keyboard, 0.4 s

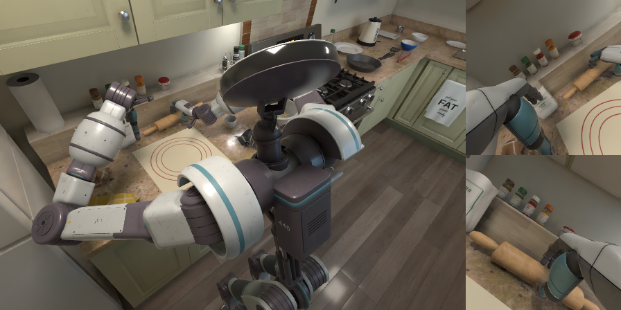R -274 832 1128, -42 82 39, -61 -57 55, 43, tips 22 30 153, 29 93 155, 5 95 155. L -417 695 847, 0 100 0, 60 0 -80, 119, tips 21 13 152, 30 -130 154, 6 -130 154. Base. Camera 1796, 3 71 71, 100 -4 0

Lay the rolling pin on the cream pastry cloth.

R> r7 w2 i1 j1 x5
